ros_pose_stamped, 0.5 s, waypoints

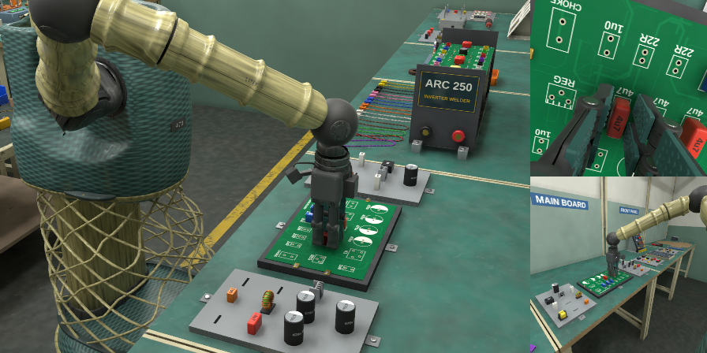R 749 -249 29, 0 0 -100, -13 99 0, 22. Base. Camera 1155 -1192 639, -45 78 -43, 87 50 0
pose: {position: {x: 0.7492, y: -0.2489, z: 0.0286}, orientation: {x: 0.066, y: -0.998, z: 0.000, w: 0.002}}
gripper: {position: 0.0223}
base: {forward: 0.0000, left: 0.0000, turn_left: 0.000}

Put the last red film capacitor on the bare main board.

pose: {position: {x: 0.7496, y: -0.2515, z: 0.0624}, orientation: {x: 0.059, y: -0.998, z: 0.000, w: 0.001}}
gripper: {position: 0.0218}
